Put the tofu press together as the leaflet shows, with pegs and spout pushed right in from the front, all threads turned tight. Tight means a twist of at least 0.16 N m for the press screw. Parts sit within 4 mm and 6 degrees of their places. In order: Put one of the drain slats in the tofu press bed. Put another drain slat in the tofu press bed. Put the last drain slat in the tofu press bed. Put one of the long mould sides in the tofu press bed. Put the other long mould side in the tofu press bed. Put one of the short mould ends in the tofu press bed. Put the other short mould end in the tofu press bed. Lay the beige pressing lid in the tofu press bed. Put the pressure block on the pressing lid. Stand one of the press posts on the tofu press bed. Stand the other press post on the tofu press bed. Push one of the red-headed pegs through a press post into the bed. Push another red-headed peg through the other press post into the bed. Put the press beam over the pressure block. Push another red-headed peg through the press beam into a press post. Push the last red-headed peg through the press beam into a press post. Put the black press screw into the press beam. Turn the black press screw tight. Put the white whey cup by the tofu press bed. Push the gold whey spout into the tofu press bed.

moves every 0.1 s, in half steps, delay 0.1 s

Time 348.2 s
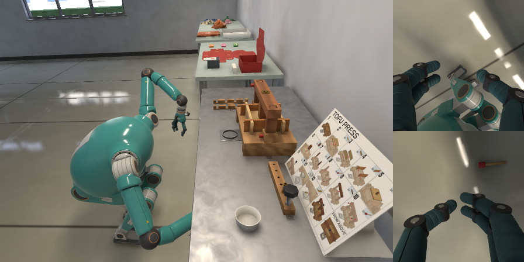C530 R489818471490599503592510463015t500484645i512516647m488516647e439739427 L458713613483599501567512427056t500537646i512464647m488464646e411622648

R556572519501498496500
R546558516
R533542511499500496500
R517522505
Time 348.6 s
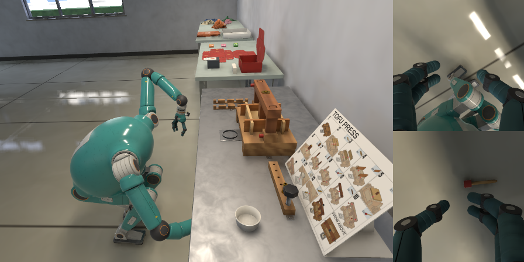C530 R500832475491600503593509465027t500477645i512522646m488522646e447743440 L458713613483599501567512427056t500537646i512464647m488464646e411622648

R506506501500500498500
hold
R500500500
R500502500
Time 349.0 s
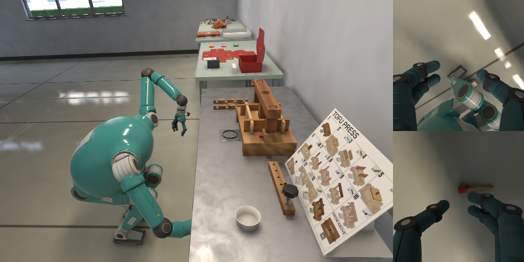C530 R501834476493600503593508465027t500477645i512522646m488522646e447743441 L458713613483599501567512427056t500537646i512464647m488464646e411622648

R502514500500498500500
R504528501500496502500
R506536503502496502500
R506538503502496500500
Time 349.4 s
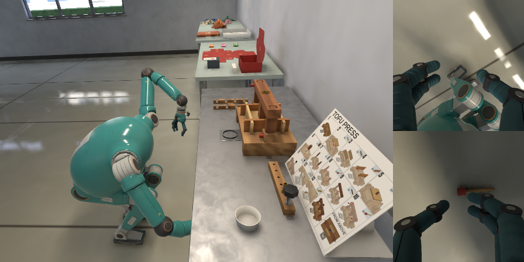C530 R502839476491600503594509467027t500477645i512522646m488522646e449744445 L458713613483599501567512427056t500537646i512464647m488464646e411622648

R504534503500498500500
R502526500
R500514500
hold
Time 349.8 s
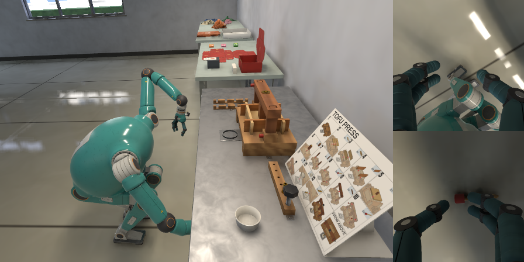C530 R502845476491600503594509468027t500477645i512522646m488522646e450745450 L458713613483599501567512427056t500537646i512464647m488464646e411622648

hold
R500500500
R500504500
R500510500500498500500
R500512500
